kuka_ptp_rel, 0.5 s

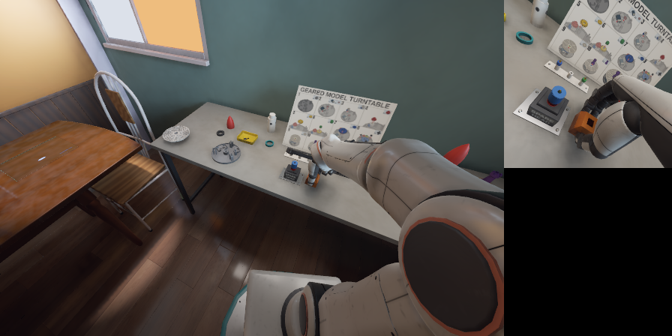R joints 3 -7 134 -42 26 45, 540 -57 40, 0 0 -100, 91 -42 0, 37, tips 22 37 176, 33 95 178, 8 96 177, -14 57 87, -30 57 78. Torso joints 369. Camera 21 163 635, 68 6 -73, 8 -100 0

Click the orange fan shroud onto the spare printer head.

PTP_REL {A1 -3.19, A2 -4.67, A3 -8.30, A4 5.68, A5 14.85, A6 -13.44}
GRIP(22.1)
SET_middle({middle_x 0.3, middle_y -1.1, middle_z -0.2})
SET_ring({ring_x -0.7, ring_y 1.6, ring_z -4.9})
SET_little({little_x -1.3, little_y 1.6, little_z -4.1})
